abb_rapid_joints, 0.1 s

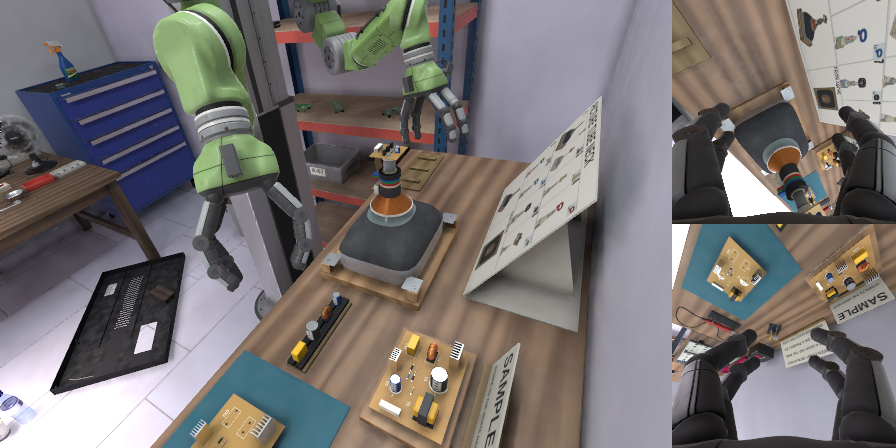R joints 36 -7 46 93 44 -124 -46, 485 -492 289, 43 -31 -85, 59 81 0, 60, tips 18 -38 147, 18 38 147, -18 38 147, -18 -38 147. L joints -24 -36 78 76 43 -124 -132, 454 36 229, 28 -11 -95, 90 -30 30, 122, tips 18 69 146, 18 -69 147, -18 -69 146, -18 69 147. Torso joints 771. Base. Camera 759 -658 557, -55 59 -59, 79 60 -13
T_ROB_R: MoveAbsJ [36.1,-6.6,46.1,92.8,43.6,-124.4,-46.4], vmax, fine, tool0;
T_ROB_R: g_MoveTo 59.6;
T_ROB_R: Set_thumb [18.4,-37.8,147.1];
T_ROB_R: Set_index [18.4,37.8,146.7];
T_ROB_R: Set_middle [-18.4,37.9,146.7];
T_ROB_R: Set_ring [-18.4,-37.9,146.7];
T_ROB_L: MoveAbsJ [-23.7,-35.6,77.5,75.6,42.7,-124.0,-132.0], vmax, fine, tool0;
T_ROB_L: g_MoveTo 122.0;
T_ROB_L: Set_thumb [18.3,69.2,146.3];
T_ROB_L: Set_index [18.4,-68.8,146.8];
T_ROB_L: Set_middle [-18.4,-69.0,146.4];
T_ROB_L: Set_ring [-18.4,68.9,146.9];
Set_torso [771.3];
Set_base [0.0,0.0,0.0];

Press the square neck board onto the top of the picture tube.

T_ROB_R: MoveAbsJ [36.1,-6.6,46.0,92.8,43.5,-124.3,-46.5], vmax, fine, tool0;
T_ROB_R: g_MoveTo 59.3;
T_ROB_R: Set_index [18.4,37.5,147.1];
T_ROB_R: Set_middle [-18.4,37.6,146.6];
T_ROB_R: Set_ring [-18.4,-37.6,146.6];
T_ROB_L: MoveAbsJ [-21.0,-38.5,70.6,80.4,36.0,-111.4,-128.8], vmax, fine, tool0;
T_ROB_L: g_MoveTo 121.6;
T_ROB_L: Set_thumb [18.3,68.6,146.0];
T_ROB_L: Set_index [18.4,-68.3,146.9];
T_ROB_L: Set_middle [-18.4,-69.3,147.2];
T_ROB_L: Set_ring [-18.4,68.9,147.0];
Set_base [0.1,0.0,0.0];
